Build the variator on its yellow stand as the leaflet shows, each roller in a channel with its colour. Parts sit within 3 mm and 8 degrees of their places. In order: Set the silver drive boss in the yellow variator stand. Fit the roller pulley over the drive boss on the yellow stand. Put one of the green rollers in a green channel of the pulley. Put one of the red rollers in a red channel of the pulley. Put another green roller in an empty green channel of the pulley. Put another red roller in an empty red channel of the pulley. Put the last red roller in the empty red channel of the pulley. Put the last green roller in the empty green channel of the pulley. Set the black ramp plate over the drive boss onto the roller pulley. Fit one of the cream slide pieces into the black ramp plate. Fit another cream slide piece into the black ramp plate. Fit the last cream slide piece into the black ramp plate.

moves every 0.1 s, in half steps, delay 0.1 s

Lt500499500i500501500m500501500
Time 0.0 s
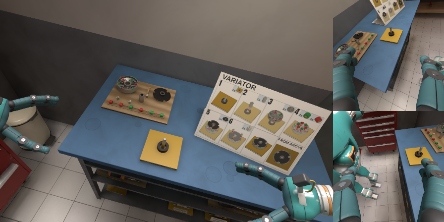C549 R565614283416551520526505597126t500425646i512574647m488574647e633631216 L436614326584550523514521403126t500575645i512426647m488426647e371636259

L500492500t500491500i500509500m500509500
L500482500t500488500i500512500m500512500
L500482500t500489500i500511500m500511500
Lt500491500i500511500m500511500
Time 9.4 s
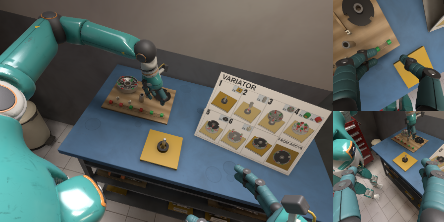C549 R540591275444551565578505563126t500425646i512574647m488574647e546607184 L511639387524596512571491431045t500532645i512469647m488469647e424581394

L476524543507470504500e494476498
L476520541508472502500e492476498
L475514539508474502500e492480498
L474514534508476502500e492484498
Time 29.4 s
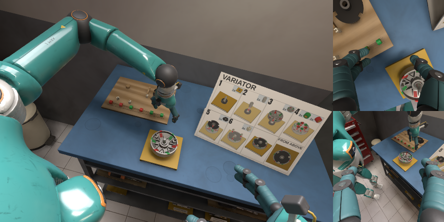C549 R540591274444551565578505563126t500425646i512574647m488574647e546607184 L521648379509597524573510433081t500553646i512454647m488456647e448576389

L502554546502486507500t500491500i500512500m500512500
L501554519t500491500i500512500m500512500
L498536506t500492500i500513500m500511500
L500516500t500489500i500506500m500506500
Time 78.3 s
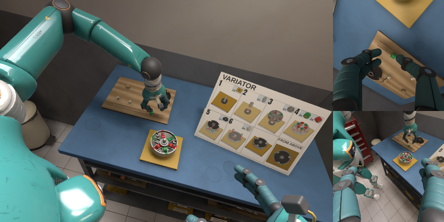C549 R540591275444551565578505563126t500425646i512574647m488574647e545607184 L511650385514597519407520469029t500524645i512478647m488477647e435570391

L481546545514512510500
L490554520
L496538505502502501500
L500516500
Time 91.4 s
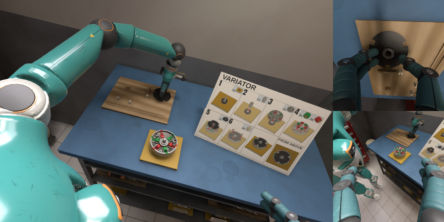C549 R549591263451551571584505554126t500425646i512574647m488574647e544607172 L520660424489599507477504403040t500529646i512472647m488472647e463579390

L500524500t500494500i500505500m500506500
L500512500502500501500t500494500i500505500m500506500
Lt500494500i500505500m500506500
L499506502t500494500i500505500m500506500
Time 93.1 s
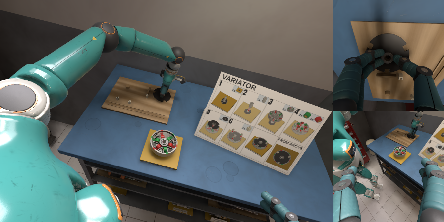C549 R549591263451551571584505554126t500425646i512574647m488574647e544607172 L520663424488599507477504403018t500518645i512483646m488483647e464581390

L512440449501512498500
L517454417499520496500
L518466403497522495500
L519470401497522497500
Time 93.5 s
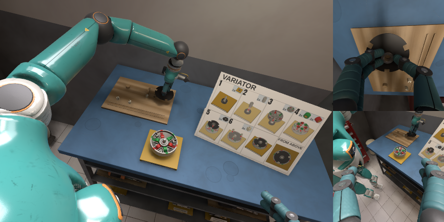C549 R549591263451551571584505554126t500425646i512574647m488574647e544607172 L522652413490599508468505405018t500518645i512483646m488482647e459574390

L518472403499522498500e504476495
L521470402497524497500
L521470402497524497500
L517474409497520497500
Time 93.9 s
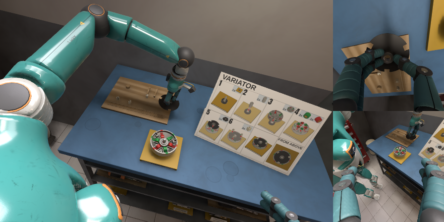C549 R549591263451551571584505554126t500425646i512574647m488574647e544607172 L527646392494600508452504412018t500518645i512483646m488482647e459569390

L511484445499512498500
L503494482
L501500498
hold
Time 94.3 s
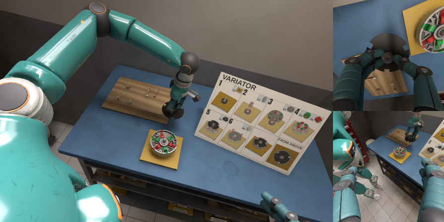C549 R549591263451551571584505554126t500425646i512574647m488574647e544607172 L530642379497600508444505417018t500518645i512483646m488482647e461568389

hold
hold
B498501505
B494502519
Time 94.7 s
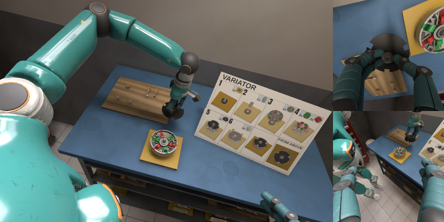C549 R549591263451551571584505554126t500425646i512574647m488574647e544607172 L530643379497600507444504417018t500518645i512483646m488482647e461568389

B490504535
B487505544
B488505541
B492503526
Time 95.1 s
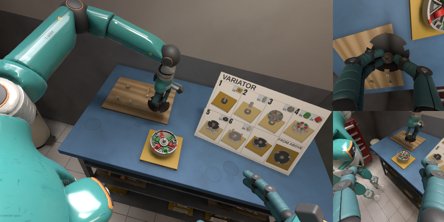C549 R543591274444551565578505563126t500425646i512574647m488574647e547607181 L511643388496600507453504412018t500518645i512483646m488482647e445568390

hold
hold
hold
hold
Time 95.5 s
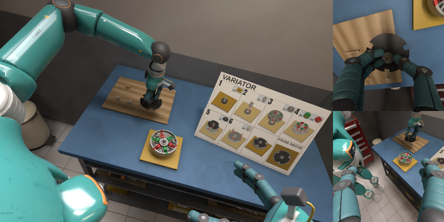C549 R541591277442551564576505565126t500425646i512574647m488574647e549607186 L506643389496600507456504411018t500518645i512483646m488482647e436568390

hold
hold
hold
L513494460498510499500
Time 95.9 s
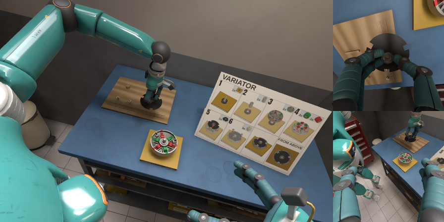C549 R541591277442551564576505565126t500425646i512574647m488574647e549607186 L506643389496600507456504410018t500518645i512483646m488482647e437568390

L526490420497520497500
L533488403497522497500
L531490405499522498500
L531494405497524497500
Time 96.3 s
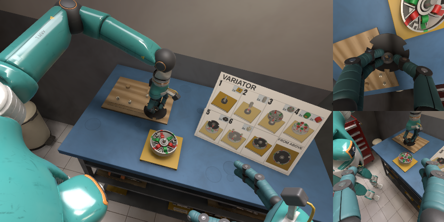C549 R541591277442551564576505565126t500425646i512574647m488574647e549607186 L512641373498600505444503417018t500518645i512483646m488482647e442568388

L532498407497522497500e550496483
L532504405497522497500e556496478
L529508409497522497500
L522518436497516497500
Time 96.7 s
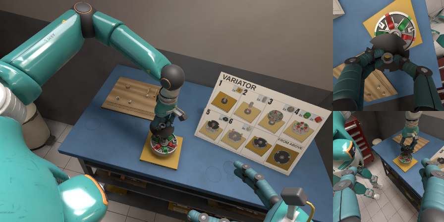C549 R541591277442551564576505565126t500425646i512574647m488574647e549607186 L519641352501600504430504428018t500518645i512483646m488482647e453567384

L510530463496508499500
L504524487
L501510498
L500502500
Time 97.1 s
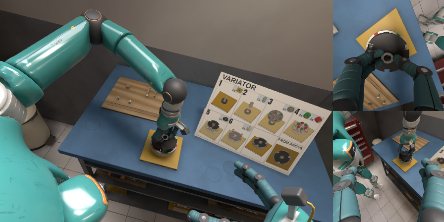C549 R541591277442551564576505565126t500425646i512574647m488574647e549607186 L522646345502600502427503432018t500518645i512483646m488482647e460570382

hold
L500500500
hold
L499500502
L500502506499500502500
L500506508499500504500
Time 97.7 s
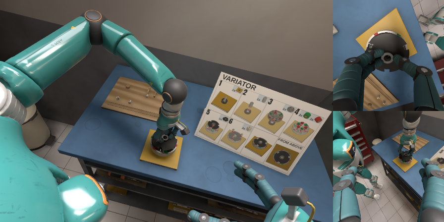C549 R541591277442551564576505565126t500425646i512574647m488574647e549607186 L522646345502600502427503432018t500518645i512483646m488482647e460571382

L501512504
L501518502
L500520500
L500522500
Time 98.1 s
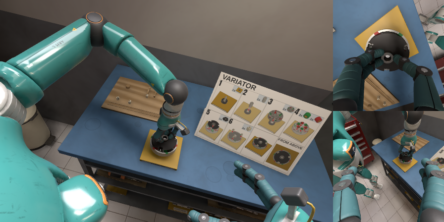C549 R541591277442551564576505565126t500425646i512574647m488574647e549607186 L522649346500600501427501432018t500518645i512483646m488483647e460572382

L499516502
L499510502
hold
hold
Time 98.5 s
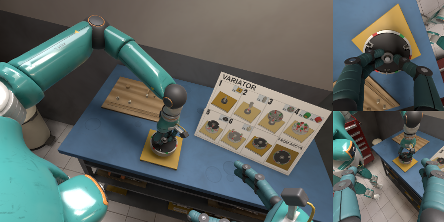C549 R541591277442551564576505565126t500425646i512574647m488574647e549607186 L522653346501600501427501432018t500518645i512483646m488483647e461574382

hold
L499500502500488500500
L499500502500476500500
L499500502500474500500
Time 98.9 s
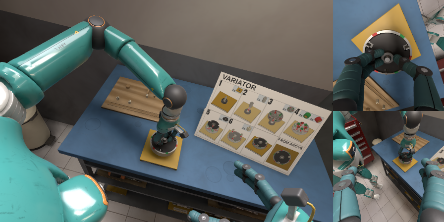C549 R541591277442551564576505565126t500425646i512574647m488574647e549607186 L522653346500600502429501430018t500518645i512483646m488483647e461574382

L499500502500476500500
L499500502502484501500
hold
L499500502500510500500
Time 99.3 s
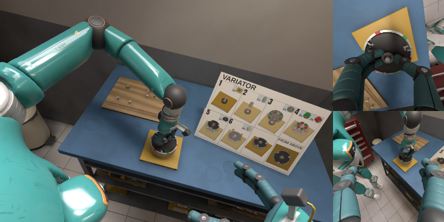C549 R541591277442551564576505565126t500425646i512574647m488574647e549607186 L522653346500600502441502419018t500518645i512484646m488483647e461574382

L499500502500522500500
L499500502500516500500
hold
hold
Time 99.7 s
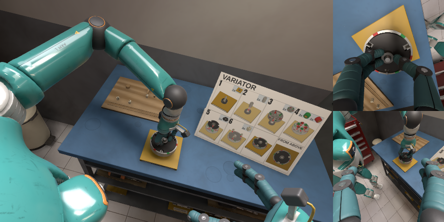C549 R541591277442551564576505565126t500425646i512574647m488574647e549607186 L522653346500600502434502425018t500518645i512483646m488483647e461574382

Lt500492497i500506498m500508497
L499498502t500497499i500502499m500503499
Lt500501500i500499500m500499500
Lt500502500i500498500m500498500
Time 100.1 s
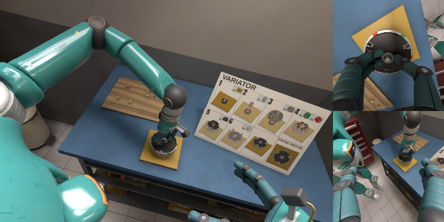C549 R541591277442551564576505565126t500425646i512574647m488574647e549607186 L522653346500600502433502425019t500519646i512483646m488483647e461574382

Lt500503500i500496500m500496500
L500496500t500504500i500495500m500495500
L500488500t500504500
L501478498t500502499e499482498
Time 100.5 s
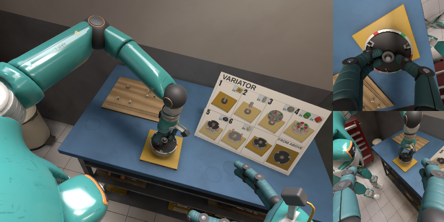C549 R541591277442551564576505565126t500425646i512574647m488574647e549607186 L522652347500600502434502425027t500523646i512479646m488479647e461574382

L500470500m500499499
L500464500
R500500500 L498472499
L500482500
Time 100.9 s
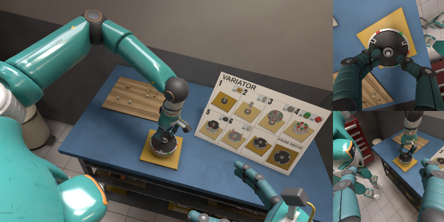C549 R541591277442551564576505565126t500425646i512574647m488574647e549607186 L522645346501600502434502425030t500524645i512477646m488477646e460570382

L500492500
hold
hold
L489490516500494500500
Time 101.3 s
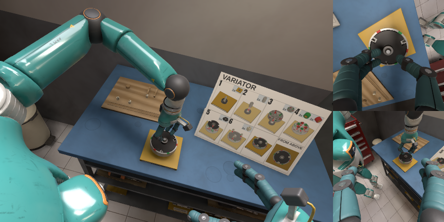C549 R541591277442551564576505565126t500425646i512574647m488574647e549607186 L522644346500600502433502425030t500524645i512477646m488477646e460569382

L476482533500486500500t500497500i500503500m500502500
L457490559501476498500t500501500i500499500m500499500
L443504580502468499500t500498500i500502500m500502500
L437510586502466499500t500501500i500499500m500500501
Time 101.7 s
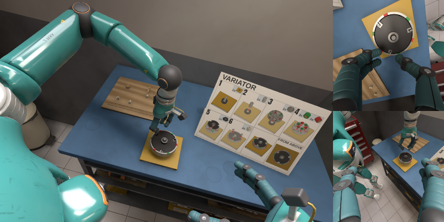C549 R541591277442551564576505565126t500425646i512574647m488574647e549607186 L515642356501600502444503417028t500523645i512478646m488477646e452568385

L438510582501466498500e418492519
L440512581501466498500
L440514581501466498500
L440520583501464498500m500500499
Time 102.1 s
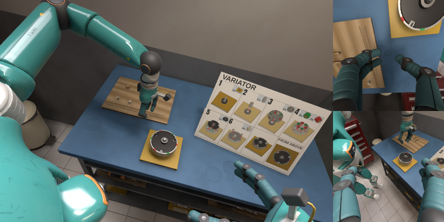C549 R541591277442551564576505565126t500425646i512574647m488574647e549607186 L501644374502600503468504405029t500524645i512478646m488478647e433567390

L442520583501464498500
L442522583502466499500
L440524583502466499500
L443528578501466498500
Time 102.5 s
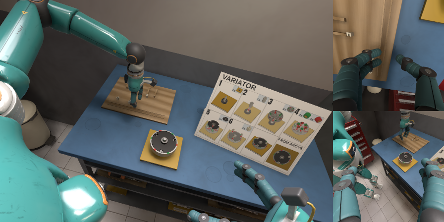C549 R541591277442551564576505565126t500425646i512574647m488574647e549607186 L488649392502600505493505400029t500524645i512478646m488478646e418567391

L450534569501468498500
L467548545500478500500
L484556520e505510504
L496540505e512508503
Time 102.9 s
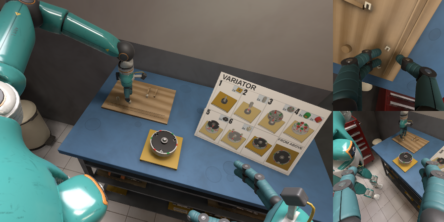C549 R541591277442551564576505565126t500425646i512574647m488574647e549607186 L478658405502600505513505401029t500524645i512478646m488478646e410569390

L502516501e504502501
hold
hold
hold
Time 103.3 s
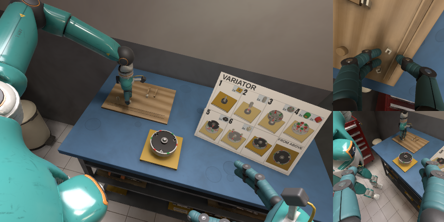C549 R541591277442551564576505565126t500425646i512574647m488574647e549607186 L478661405502600506513505401029t500524645i512478646m488478646e412570391

L500500500
L500502500t500497500i500504500m500503500
L503512503t500496500i500505500m500504500
L505520504500498500500
L503518503t500496500i500505500m500504500
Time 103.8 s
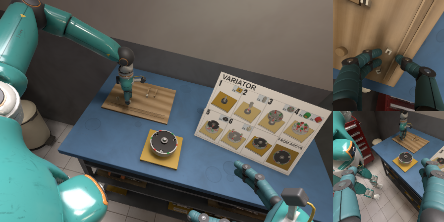C549 R541591277442551564576505565126t500425646i512574647m488574647e549607186 L478662406502600506513505401025t500522645i512480647m488479646e412570391

L501510502t500496500i500505500m500504500
Li500505500m500504500
Lt500496500i500505500m500504500
Li500505500m500504500
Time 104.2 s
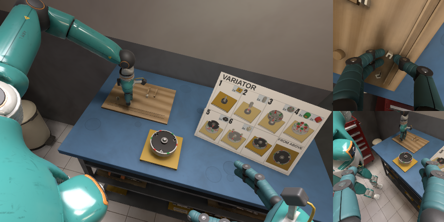C549 R541591277442551564576505565126t500425646i512574647m488574647e549607186 L479665406502600506514505401015t500517645i512485647m488484646e414571391

Lt500496500i500505500m500504500
Lt500496500i500505500m500504500
Lt500499501i500502500m500504501
Lt500502500i500500499m500504500
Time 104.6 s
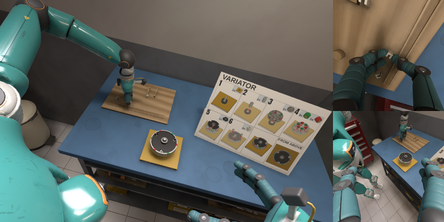C549 R541591277442551564576505565126t500425646i512574647m488574647e549607186 L479665406502600506514505401008t500514645i512490647m488488646e414571391

Li500500499m500505500
Lm500506500
Lt500496499i500503499m500502499
Lt500492498i500506498m500502498
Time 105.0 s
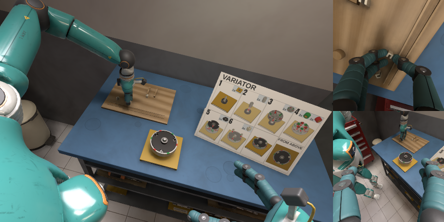C549 R541591277442551564576505565126t500425646i512574647m488574647e549607186 L479665406502600506514505401007t500516645i512490646m488493647e414571391

Lt500489496i500508497m500503497
Lt500492497
Li500509497
hold
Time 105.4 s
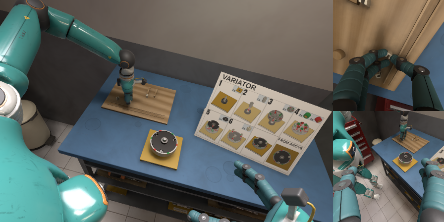C549 R541591277442551564576505565126t500425646i512574647m488574647e549607186 L479665406502600506514505401001t500512644i512490647m488496644e414571391

L500498500
L501490498
L507462491500502500500
L511440482500504500500
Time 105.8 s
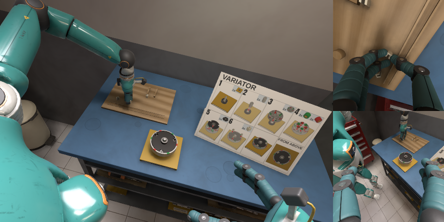C549 R541591277442551564576505565126t500425646i512574647m488574647e549607186 L479664406502600506514505401001t500512644i512490647m488497644e413571391

L518444472500506500500
L523462463500508500500
L526468459500508500500
L529468456500508500500
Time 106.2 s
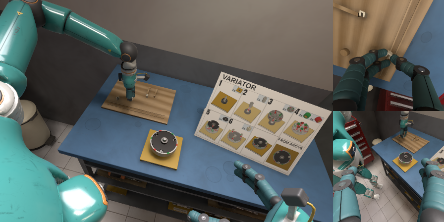C549 R541591277442551564576505565126t500425646i512574647m488574647e549607186 L482653400503600505509505401001t500512644i512490647m488497644e413568391

L539462440500512500500
L548456424500516500500e544488500
L553462415500516500500e554486498
L553472413499516502500
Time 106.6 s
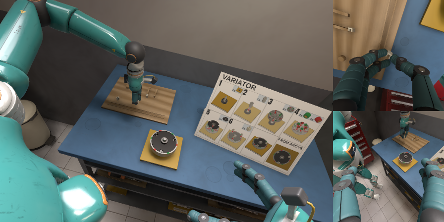C549 R541591277442551564576505565126t500425646i512574647m488574647e549607186 L491645387503600505500505400001t500512644i512490647m488497644e419566391

L555484414499516502500
L555494414500516500500
L555504414500516500500t500495499i500510496
L553512415498516499500
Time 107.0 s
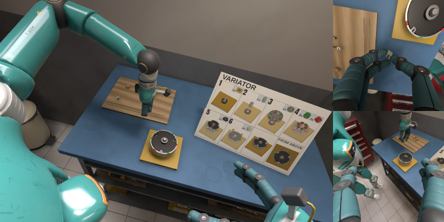C549 R541591277442551564576505565126t500425646i512574647m488574647e549607186 L503641368503600505488505401001t500512644i512490647m488497644e434566390

L538530438498510499500e562510486
L519542468499504498500
L507532490501502498500
L501516498
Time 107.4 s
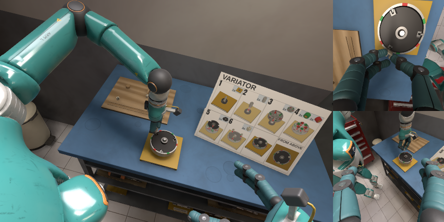C549 R541591277442551564576505565126t500425646i512574647m488574647e549607186 L512647354504600505481505402001t500512645i512490647m488497644e448569387

hold
hold
hold
L501502502499500498500
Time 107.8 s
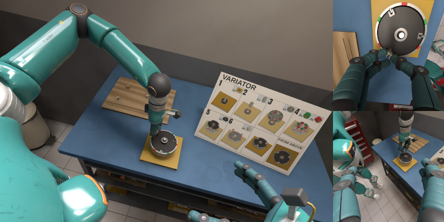C549 R541591277442551564576505565126t500425646i512574647m488574647e549607186 L512649354504600505480506402001t500512645i512490647m488497644e449570387

L501506502497500495500
L499508502
L499508502
L500508500
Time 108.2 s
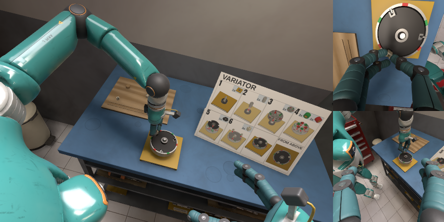C549 R541591277442551564576505565126t500425646i512574647m488574647e549607186 L512650355506600504480505402001t500512645i512490647m488497644e447570387

L500508500
L500508500
L500508500
hold
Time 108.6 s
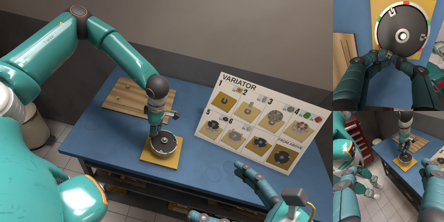C549 R541591277442551564576505565126t500425646i512574647m488574647e549607186 L513652355506600504480505402001t500512645i512490647m488497644e448571387

L500502500
L500502500
hold
hold
hold
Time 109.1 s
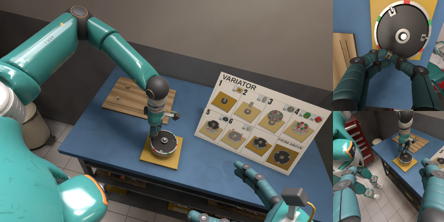C549 R541591277442551564576505565126t500425646i512574647m488574647e549607186 L513652355506600504480505402001t500512645i512490647m488497644e448571387

Lt500497499i500505498
L500502500t500499500i500501500
Lt500502500i500498500m500498500
Lt500503500i500497500m500497500
Lt500504499i500497499m500496500
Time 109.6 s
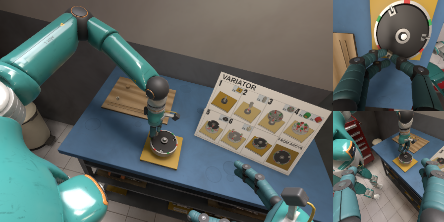C549 R541591277442551564576505565126t500425646i512574647m488574647e549607186 L513653355506600504480505402003t500513646i512489647m488497644e448572387

L500498500t500503500
L500492500t500501500i500498500m500495501
L500484500m500494502
L500476500t500499500m500494502
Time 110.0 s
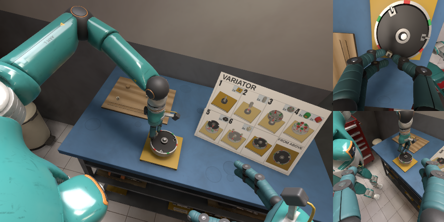C549 R541591277442551564576505565126t500425646i512574647m488574647e549607186 L513652355506600504480505402010t500516645i512486646m488493644e448571387

L500470500m500495502
L500474500
L500484500
L500492500
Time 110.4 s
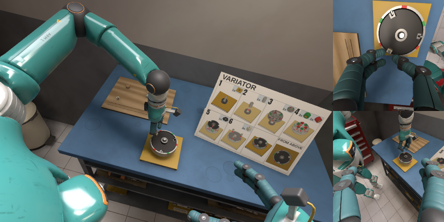C549 R541591277442551564576505565126t500425646i512574647m488574647e549607186 L512646355506600504480505402012t500516645i512486647m488487646e447569387

Lm500499500
hold
hold
L487490515500504500500t500508500i500492500m500492500
L474482532500508500500m500492500
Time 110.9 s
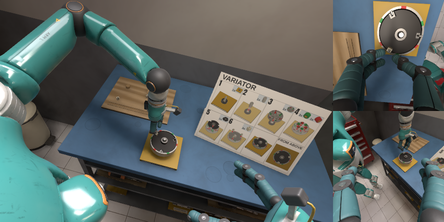C549 R541591277442551564576505565126t500425646i512574647m488574647e549607186 L512645355506600504480505402013t500516645i512486647m488486646e446569387

L453490556500510500500
L436504576499514502500
L430510582501516502500
L434510581502516501500e414490503
